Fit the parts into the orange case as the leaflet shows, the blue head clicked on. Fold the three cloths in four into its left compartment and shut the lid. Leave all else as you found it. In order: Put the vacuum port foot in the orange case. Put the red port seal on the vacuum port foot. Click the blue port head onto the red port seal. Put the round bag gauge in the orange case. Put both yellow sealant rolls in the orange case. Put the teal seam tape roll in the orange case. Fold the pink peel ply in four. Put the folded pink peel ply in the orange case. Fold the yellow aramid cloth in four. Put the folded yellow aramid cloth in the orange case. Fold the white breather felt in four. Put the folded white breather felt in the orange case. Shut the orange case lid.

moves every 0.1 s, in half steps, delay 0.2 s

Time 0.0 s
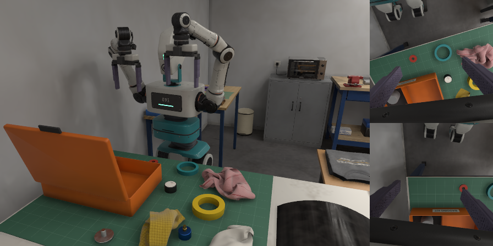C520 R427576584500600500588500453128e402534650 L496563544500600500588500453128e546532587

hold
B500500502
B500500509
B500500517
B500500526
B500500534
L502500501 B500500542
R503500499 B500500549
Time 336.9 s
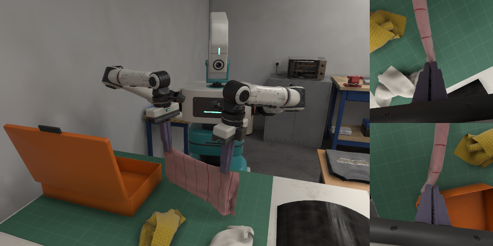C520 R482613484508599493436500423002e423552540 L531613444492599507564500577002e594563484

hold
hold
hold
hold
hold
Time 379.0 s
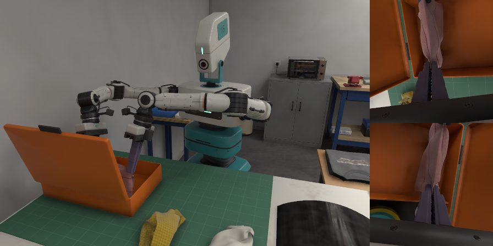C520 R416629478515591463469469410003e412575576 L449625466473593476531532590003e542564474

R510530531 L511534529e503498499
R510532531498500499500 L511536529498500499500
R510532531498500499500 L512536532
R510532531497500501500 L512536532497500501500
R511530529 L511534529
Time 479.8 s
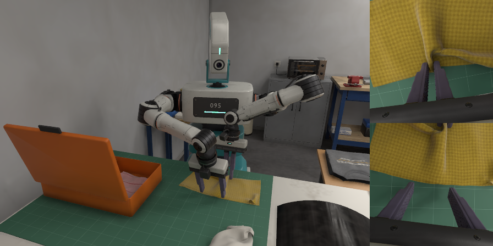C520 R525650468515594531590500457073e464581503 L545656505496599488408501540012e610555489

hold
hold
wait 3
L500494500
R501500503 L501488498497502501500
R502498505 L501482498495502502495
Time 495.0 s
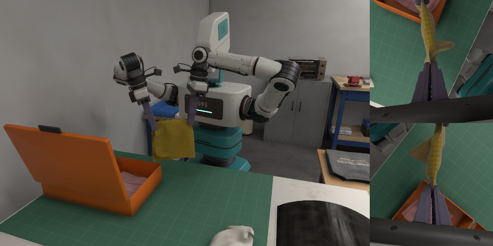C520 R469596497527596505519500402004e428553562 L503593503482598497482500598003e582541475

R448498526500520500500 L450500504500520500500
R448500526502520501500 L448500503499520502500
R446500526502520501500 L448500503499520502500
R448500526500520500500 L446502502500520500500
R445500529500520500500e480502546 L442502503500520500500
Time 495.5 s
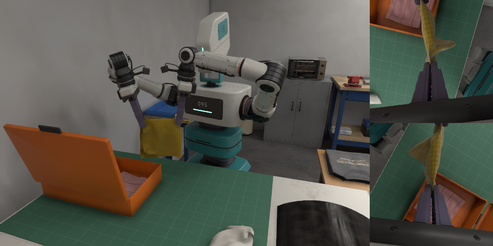C520 R456595504528596500501499400004e421555573 L491593504483599500499500600003e570542476

R441500530502522501500e483502549 L439502504499522502500
R436502531502522501500 L435502505499522502500
R436504531500522500500 L434504502499522502500
R445508525500522500500 L439506498499524502500
R461510516502520501500 L450510491499522502500
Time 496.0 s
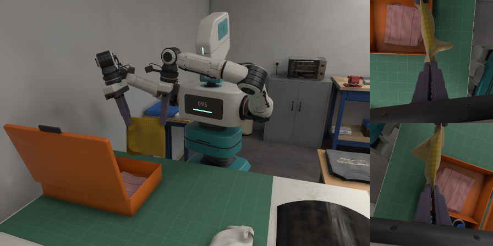C520 R440595512527596495481500402004e415556586 L475593505483599504519499598003e555545479

R477516500502514501500 L467516478499514502500
R486524485 L479526469
R485538471 L482538466
R481548464499500502500 L482548466
R482544466 L485542471
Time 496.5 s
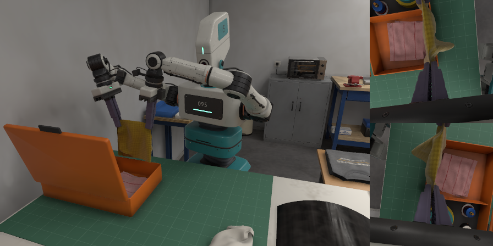C520 R430599514526596491467500406004e412560591 L463597501484598506534500594003e544550481

R488532474 L490530481
R494516487 L497516490
hold
R500498500
hold
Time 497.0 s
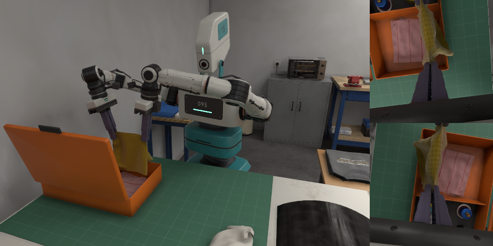C520 R426609507526596491467500406004e412563585 L459607495483598506534500594003e543555479

hold
hold
hold
hold
hold
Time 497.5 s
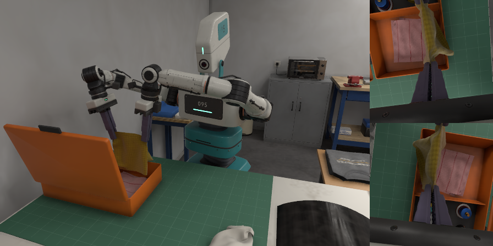C520 R426609507525596491467500406004e412563585 L459607495483598506533500594003e543555479

hold
hold
hold
hold
hold
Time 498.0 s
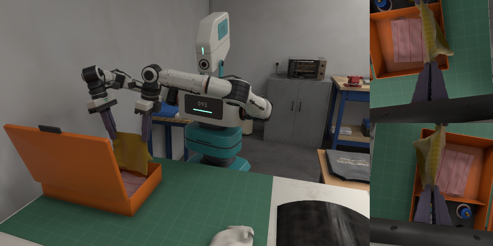C520 R426609507525596491467500406004e412563586 L459607495483598506533500594003e543555479

hold
hold
hold
hold
hold
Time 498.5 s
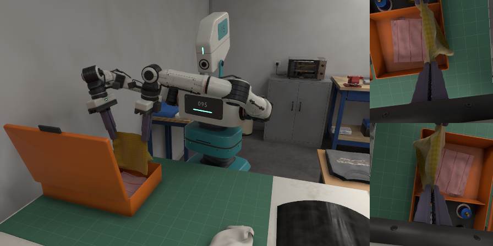C520 R426609507525596491467500406004e412563586 L459607495483598506533500594003e543555479

hold
hold
hold
hold
R501512498e500498500 L498510499
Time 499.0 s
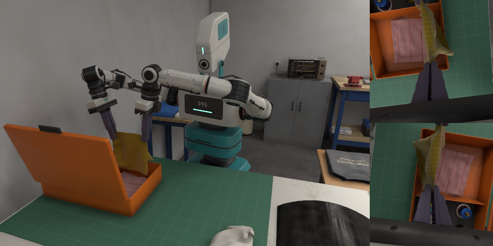C520 R426609507525596491467500406004e412563586 L459607495483598506533500594003e543555479

R499524496e499504504 L499522497
R497530490499500497500e497510497 L497532490
R495534485 L495534485
R493530478498500499500 L493532478498500499500
R491524471497502501500 L491526471496500501500
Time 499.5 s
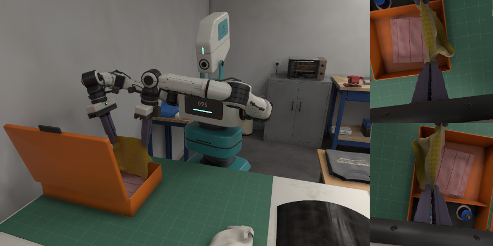C520 R426614505526596490467500406004e412564585 L459612494483598506533500594003e543557478

R487520464497502503500 L487522466
R487518459496500501500 L487518459496500501500
R487520459496500501500 L487520459496500501500
R487522466 L487524464497500503500
R488524468497500503500 L488528468497500503500
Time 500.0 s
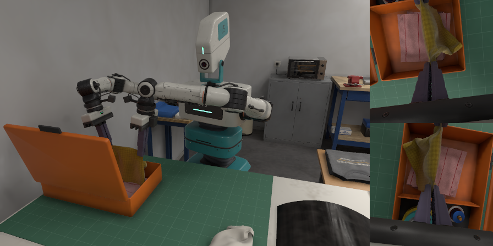C520 R423621496526596488466497406004e413567579 L456618485483599503533503594003e541561477

R490528469 L489530471
R491530471496500501500 L491532471497500501500
R490534473 L491532471496500501500e494510500
R490532473497500501500 L490534473
R490532473497500503500 L490534475497500501500
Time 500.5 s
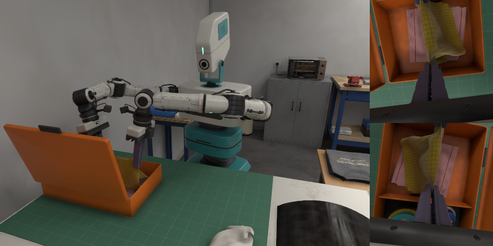C520 R420628488525596485466494406004e415571572 L453627476482598501533505594003e540566476

R490532473 L490534473497502503500
R492534476497500501500 L492534476
R492534474496500501500 L492534474496500501500
R490534473 L492534476
R490532475497502501500 L492534476497500501500
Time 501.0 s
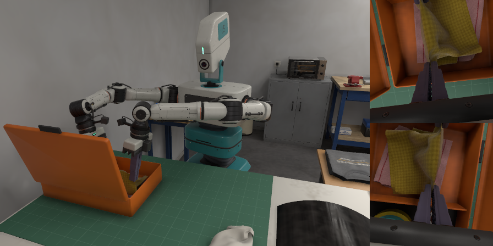C520 R417637480524596483467492406004e417576566 L450636469481598499534508594003e538571475

R492532476497502501500 L492534476497500501500
R493526483497500501500 L494528481497500501500
R496518488 L496520488497500501500
R498508493
R499502497499500502500
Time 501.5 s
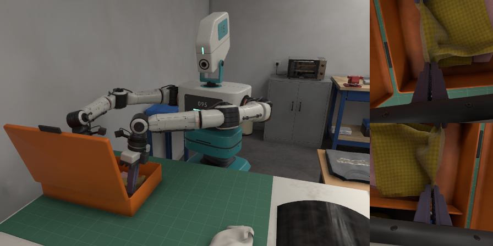C520 R415646475524595481466490406004e420581560 L448645463481598496534510594003e536576476

hold
L500500500
hold
hold
R497504490493502502500 L496504488495502502500
R494508481488504504500 L492510476488504504500
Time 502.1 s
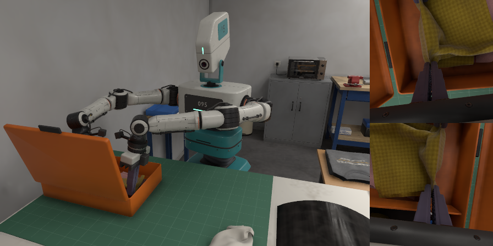C520 R415646474523596481467489406004e420581559 L448645462480598496534511594003e536577476

R492512476485506505500 L489512471485504505500
R493510476485504505500 L491510471485504505500
R496504488490502503500 L494506481
hold
hold
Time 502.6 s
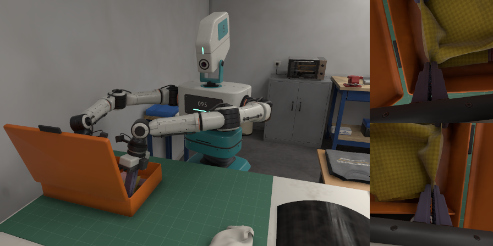C520 R414649469518594470464478409004e418583562 L446648456476596486536522591003e536577475

hold
hold
R500500500500500500514 L500500500500500500515
hold
hold
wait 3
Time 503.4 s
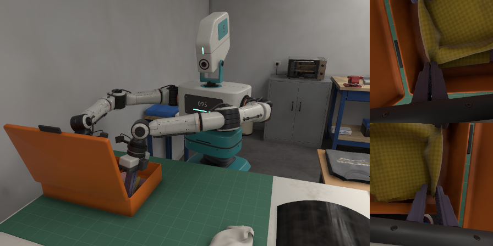C520 R413648469518593469464477410018e417583563 L446648456476596486536522591007e536578475

hold
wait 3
R498484495499500502503 L499482496497500501503
R497466490499500504500 L498464493497500503504
R499448491498500506500 L498446493495500502500
R500440494497502508500e506460502 L499440496495498502506
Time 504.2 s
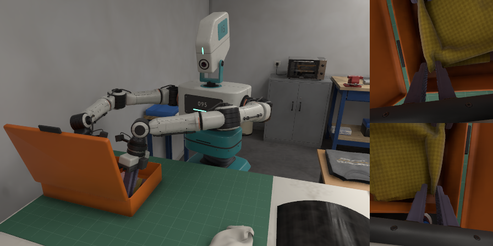C520 R413646468517594469464477410018e418582563 L445645455475596485536523591018e536577475

R498448499499502504500 L500452500499488502500
R499464504501500498500 L503472503504478501500
R498474506502498494500 L504482508506472500500
R495478509502498494500 L504484514506470500503
R495480513501498496500 L504484518506468502500
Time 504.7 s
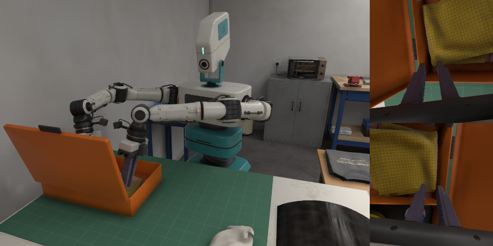C520 R413633468515594468464475410021e419575562 L446633455476595482524524594024e537570476

R494482517501500496500 L507486522506468502500
R491484518502500494500 L509488522506470500500
R491484518502500494500 L508490524506470500504
R491486518502498494500 L507492528506470502500
R493488519502498494500 L507494528506470502500
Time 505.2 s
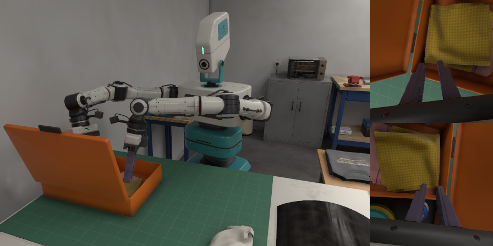C520 R411628472520593470464478409021e418573564 L447629460480596481495518598031e536567478

R493490519501500496500 L508494526506470500500
R493490519501500496500 L507496528508470501503
R496490518502498494500 L505498527508470501500
R497492516502498494500 L505498523506470500500e493488513
R498492512504500495500 L503500520506470502500
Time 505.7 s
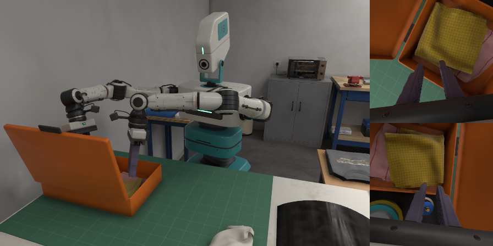C520 R409625477524593471464481409021e417573567 L449628468484597482467512593034e535564480

R498492512505502498500 L503500522506470502503
R498492512505502498500 L503502520504470499500
R497494514505502498500 L503504520504470499500
R498492512503502497500 L503504520504470499500
R498492512503502497500 L503504520504470499500
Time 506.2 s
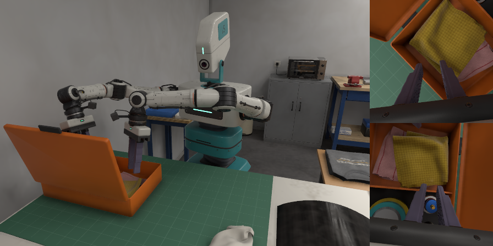C520 R408623481527593475463486408021e417572567 L450628474489598483441507580037e533562483

R500492513505502498500 L501506522506470500500
R500494513505500498500 L499508521506470502503
R500494511505500498500 L500508519504470501500
R500494511506502496500 L501508522504470499504
R500494511506502496500 L501510522506470500500
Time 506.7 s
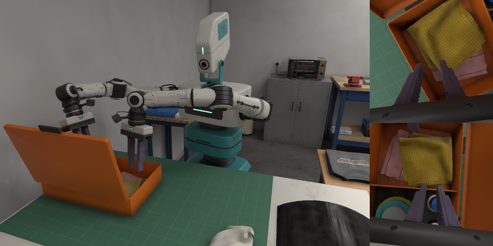C520 R408621484530593478461491408021e417571567 L451630480493599485420503560037e531562485

R500496511505502498500 L499512521506470500506
R500498511505502498500 L499514521504470499500
R500498513 L499516521504470499500
R500498511503500497500 L497516520506470502500
R501498509505502498500 L498516518504472501500
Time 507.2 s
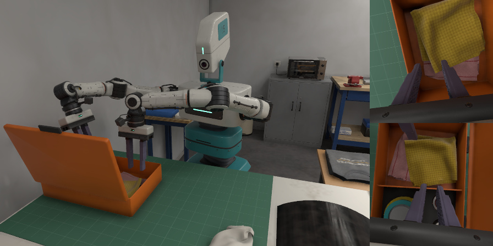C520 R408619487532593482459496409021e418571566 L451633486497599488406501534043e528563488

R502500507505502498500 L499514515504478499500
R502500505 L499510510503484499500
L500504506502492501500
hold
L500500500500500500500
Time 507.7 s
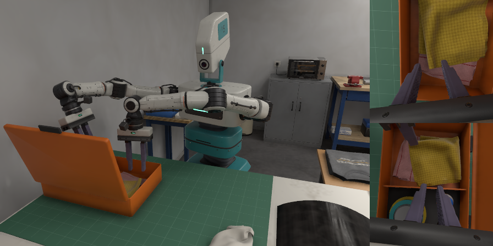C520 R409619489534593484458500409021e418571566 L450637490499600491401500513043e526564489

hold
hold
L500512500
L500524500502500501495
L499536502
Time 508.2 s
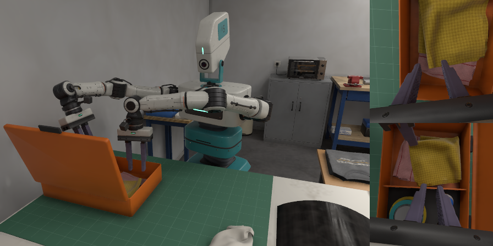C520 R409619489534593484458500409021e418571566 L450637490499600491401500513043e526565489

L500544500503498499491
L500548500503498499500
L500548500504498501500
L501538503
L500524500
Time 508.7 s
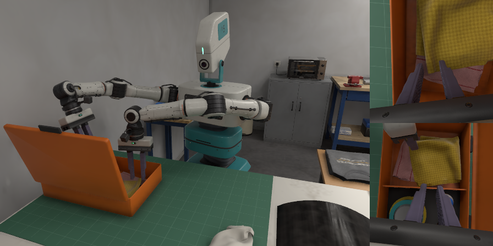C520 R409619489534593484458500409021e418571566 L450648490499600494401500512034e525570488

L500512500501500498500
hold
hold
hold
L502502501499500502490
